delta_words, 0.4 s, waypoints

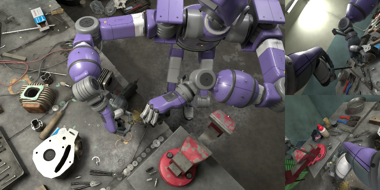R -27 845 291, 81 57 16, -18 50 -85, 0, tips 18 35 106, 19 55 108, 7 44 63, -10 42 56. L 33 734 246, -36 71 -60, 81 56 17, 0, tips 17 -37 106, 19 -52 108, 6 -45 63, -10 -43 57. Camera 1030, 1 90 44, 100 -1 0

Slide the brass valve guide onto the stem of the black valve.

R right 22 up 29 near 10 tipaway 1 tipright 3t501508496i501493496m500499500r500500500 L right 0 open 1t500495498i501504497m500501500r500500500
